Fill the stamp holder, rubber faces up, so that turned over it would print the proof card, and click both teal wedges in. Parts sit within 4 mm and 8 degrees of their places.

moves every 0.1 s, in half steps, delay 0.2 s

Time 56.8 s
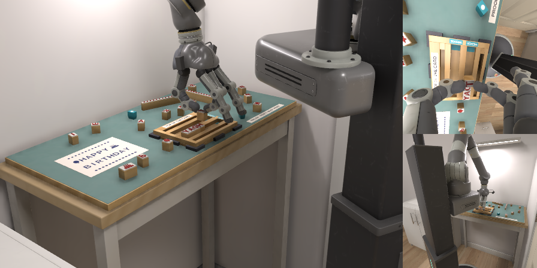C523 R497611551514599490580483442015t500479658i530596676m500517660r470595676e502458509

hold
hold
hold
R498510501491500492500
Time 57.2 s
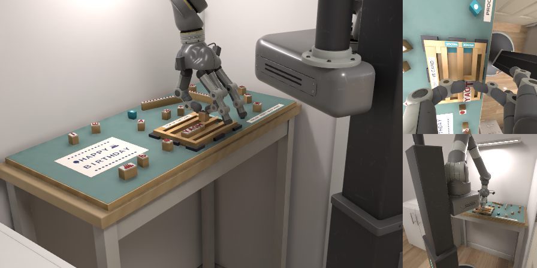C523 R497611551514598489577483439015t500479658i530596676m500517660r470595676e502458510

R499522502485500486500
R497524505490500488500
R498518501
R501510498501498504500
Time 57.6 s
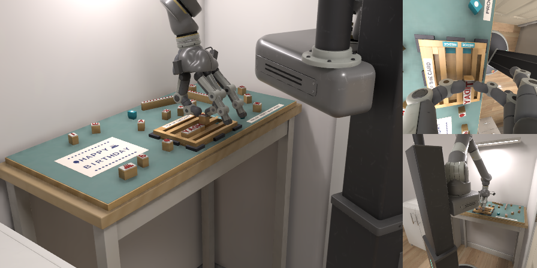C523 R497615551521596483575473440015t500479658i530596676m500517660r470595676e497465512

R501504498504500507500
R499504498507500510500
R501506496509500510500
R501508496507500508500
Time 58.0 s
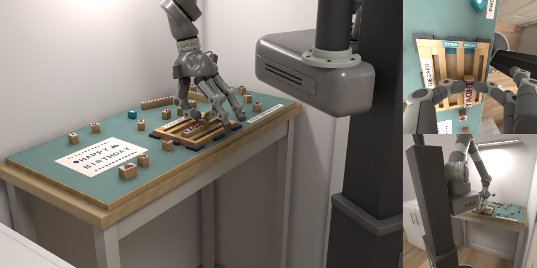C523 R497617551518597484576476440015t500479658i530596676m500517660r470595676e497465513

R499508498t500503499m500493497
R499506498t500501500m500498499
R499506498t500499500m500501500
Rt500498500m500503500
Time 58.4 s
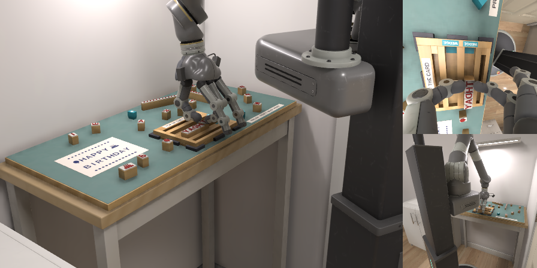C523 R497618550513598488577482439015t500479658i530596676m500517661r470595676e499463513

hold
Ri500505497m500503500r500505497
Ri500516491m500501500r500517491
R500498500i500520488r500520488
R500492500i500519488r500517490
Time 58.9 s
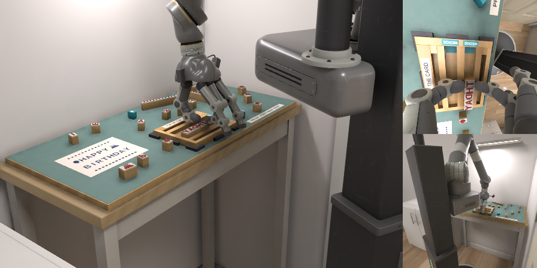C523 R497619550513598488577482439019t500478658i530596675m500520661r470596676e499463513

R501486502t500496500i500514490m500504499r500513491
R500478508502498499500t500494500i500509493m500506499r500510493
R498474521502494499500i500506495r500507494
R494476552504488501500
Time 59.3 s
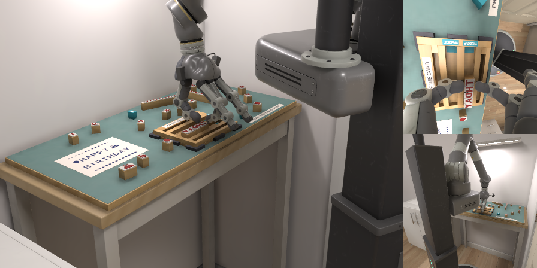C523 R497617550513598488577482439023t500476658i530620661m500522660r470619662e500461512

R491482582506480500500r500502498
R491492603508476500500r500504496
R489498612511474501500r500504496
R490500614511472503500
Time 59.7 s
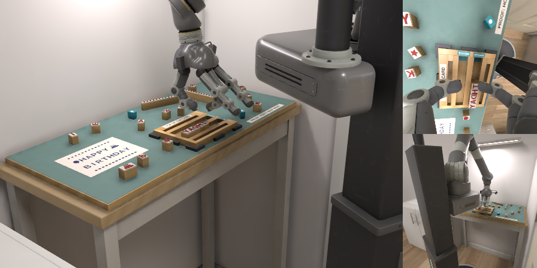C523 R496612561514599493583484446031t500472657i530624657m500526660r470622660e501461514

R487500612511472503500r500504496
R489500612511472503500
R488500614511474503500
R488500614510474505500e520526561
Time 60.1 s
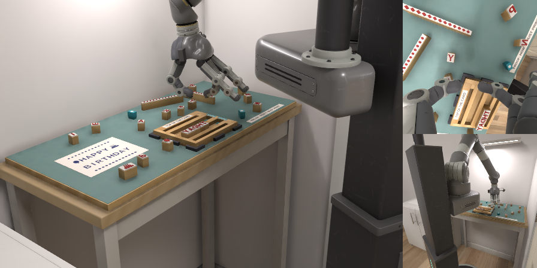C523 R493612586513599503592488463032t500471658i530624657m500526660r470622660e500467524

R490500614510472505500e527524563
R490500615511472507500
R489502612511474507500
R492506598510478505500
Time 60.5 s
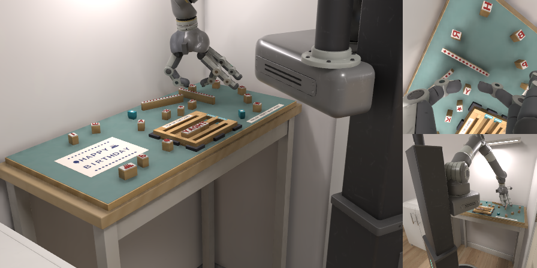C523 R491612611510599512598493483032t500471658i530624657m500526660r470622660e504473536

R492512578508482506500
R495514547506488505500
R497516520
R497512505
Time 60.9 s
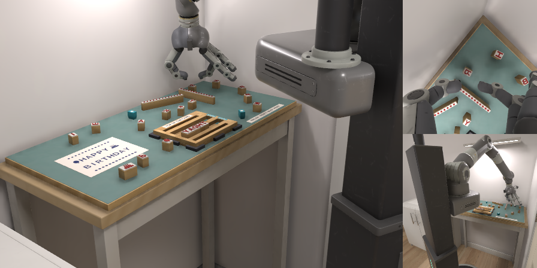C523 R489614634503598519600497501032t500471658i530624657m500526660r470622660e510482550

R498506501
R500504500
hold
hold
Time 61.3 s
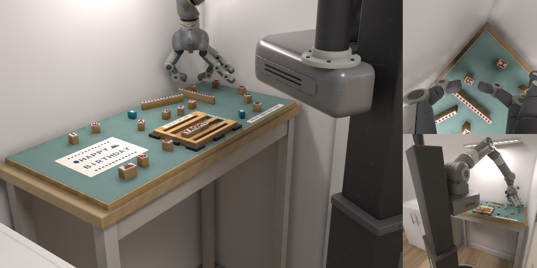C523 R488616636502598520600498502032t500471658i530624657m500526660r470622660e510484550

hold
R499510498501494502500
R498520499501490502500
R499522498
R499518498t500504500m500496500r500503497
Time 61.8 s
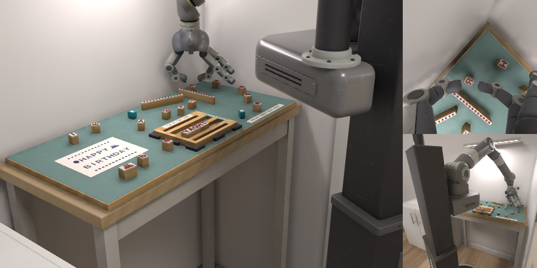C523 R488618636501598520600498505032t500471658i530624657m500526660r470622660e510485552

R500512500t500505500
Rm500496500
R500502500t500504500m500495500
hold
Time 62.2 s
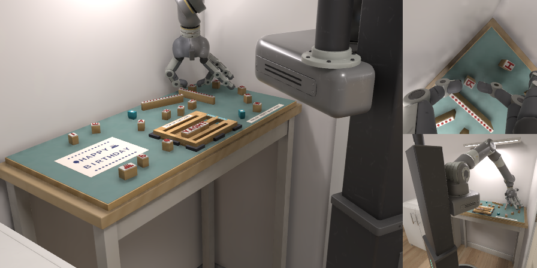C523 R488621635500598520600498506027t500474658i530624657m500524660r470621660e510486552

Rt500498500m500500501
Rt500500499i500499501m500498499r500503498
Rt500501499i500493506m500496498r500499500
Rr500497502
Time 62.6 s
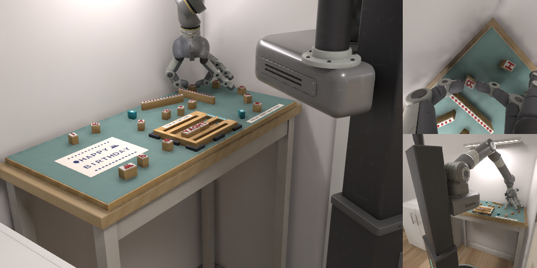C523 R488621635500598520600499506022t500476658i530624657m500521660r470621660e510486552

Rt500503499i500492506m500496498r500493505
Ri500492506m500495498r500492506
R500498500t500504499i500492506r500492506
Rt500502499i500492505m500496499r500492505
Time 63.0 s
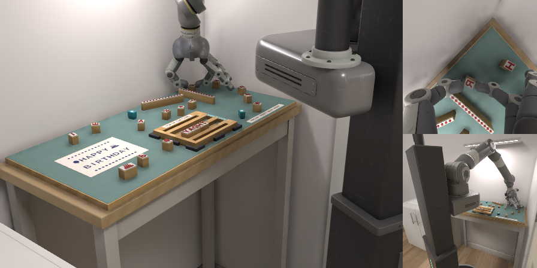C523 R488621635500598520600499506020t500476657i530616664m500520659r470617663e510486552

R500496500t500502500i500493504m500498500r500492505
R501496502m500499500
R501494502t500502500m500498500r500498502
R502486499
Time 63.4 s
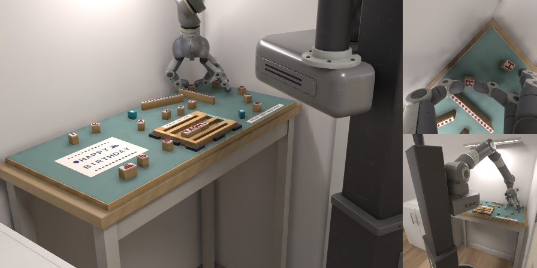C523 R488621635500598520600499506016t500478657i530608670m500517659r470608669e510486552

R501478498t500500501i500519487m500501501r500518486
R502466491500502500500t500501500i500517488m500499500r500516488
R504462478499506498500t500502499i500507495m500497499r500507495
R506464448499512498500t500503499i500494504r500495504
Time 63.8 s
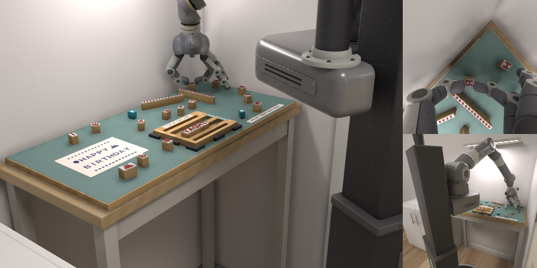C523 R488618635500598520600499506015t500478658i530610668m500517659r470610668e510484551

R511474417499520498500t500503500i500504496m500498501r500504497
R514484400499526498500t500504501i500507494m500497501
R515496389499530496500t500504501m500497501
R516502387499530496500t500504500m500495500
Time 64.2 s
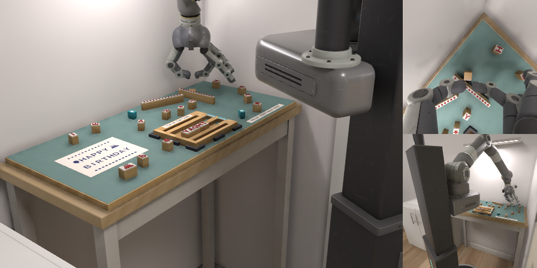C523 R490611625503598520600498497010t500481657i530617663m500514659r470617663e508474542

R516502391499528496500t500505500m500495500r500501499
R511500432499518496500m500495500
R504500478t500504500
Rt500504500
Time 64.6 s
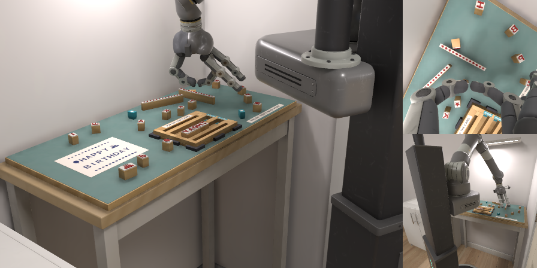C523 R493610600508598519597497475001t500485658i530624657m500510660r470624657e503466526

R501500502500500500500t500500499m500499500
R500500500500496500500t500498499m500501499
R500502506500488500500t500496499m500505499
R498506521498470499500t500494500m500508500
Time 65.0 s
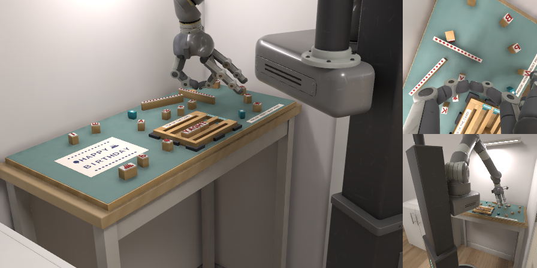C523 R494610598510598519596496473000t500487658i530624657m500508661r470625657e502466524

R496508535494448500500m500508500
R497508545493432498500
R496506551493422498500t500498500
R494502552493420498500
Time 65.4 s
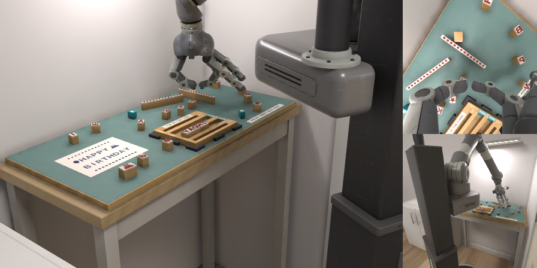C523 R493611603505598518600494502010t500482658i530624657m500516660r470625657e508466534

R495500554494420495500
R495504547494428495500
R495508539497440497500
R497514526498460499500
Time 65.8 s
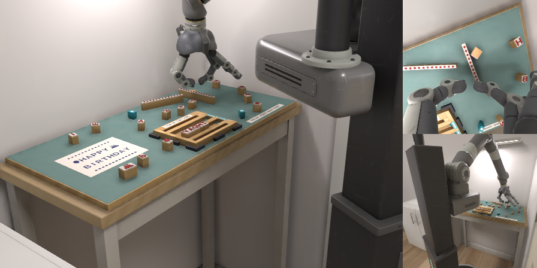C523 R492612613500599515584492553013t500481658i530624657m500517660r470625657e517468545

R498514513500480500500
R499512504500492500500
R500508500
R500504500
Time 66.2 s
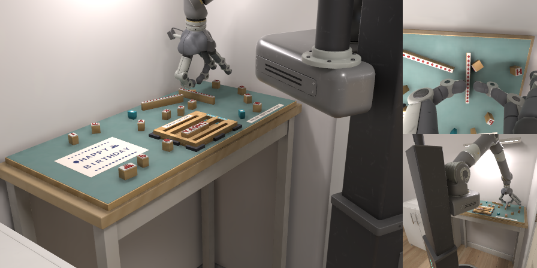C523 R491615619497599512562492578013t500481658i530624657m500517660r470625657e522472553

hold
hold
R503512495
R504522493
